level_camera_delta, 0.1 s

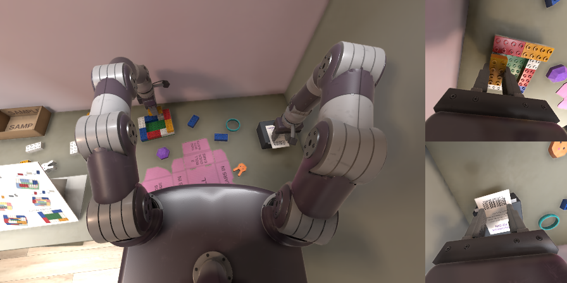R 288 744 398, 0 100 0, -100 0 -6, 46. L -276 769 559, 0 100 1, 28 0 -96, 30. Base. Head 0 63. Camera 845, 0 89 45, 100 0 0

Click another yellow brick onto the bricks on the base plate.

R500500500 L499506499500500500490 B500500500
